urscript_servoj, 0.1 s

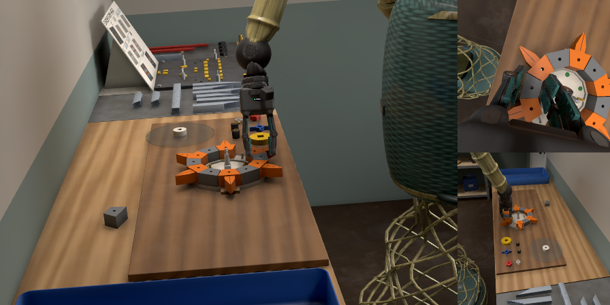R joints 155 -8 29 127 41 -23 -104, 506 116 80, -4 38 -92, 99 11 0, 43. Torso joints 554. Camera 440 1735 704, 8 -93 -36, -100 -6 -6
servoj([2.7076, -0.1428, 0.5106, 2.2183, 0.7160, -0.4077, -1.8231])
rq_move(157)
set_torso([0.554])

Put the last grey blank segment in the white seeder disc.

servoj([2.7544, -0.1552, 0.5051, 2.1932, 0.7020, -0.4694, -1.7781])
